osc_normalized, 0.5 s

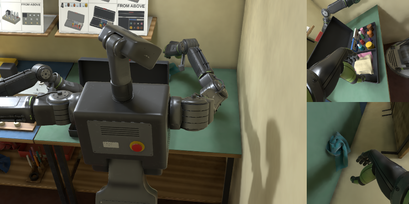R 729 -115 935, 65 -16 -74, 25 97 1, 53, tips 15 13 125, 21 81 126, 4 81 126, -13 81 122, -28 84 110. L 275 264 961, -1 -1 -100, -45 89 0, 60, tips 15 -9 125, 21 -84 125, 4 -84 125, -13 -85 122, -27 -87 109. Base. Camera -871 -226 1953, 77 11 -63, 11 -99 -4

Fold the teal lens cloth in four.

[0.114, 0.162, -0.206, -0.002, -0.011, 0.018, -0.08, 0.000, 0.007, 0.000, 0.000, 0.000, 0.000, 0.000, 0.000, 0.000, 0.000, 0.000, 0.000, 0.000, -0.006, 0.000, 0.000, 0.000, 0.000, 0.000, 0.000, 0.000, -0.26, 0.000, 0.000, 0.000, 0.000, 0.000, 0.000, 0.000, 0.000, 0.000, 0.000, 0.000, 0.000, 0.000, 0.000, 0.000, 0.000, 0.000, 0.000]
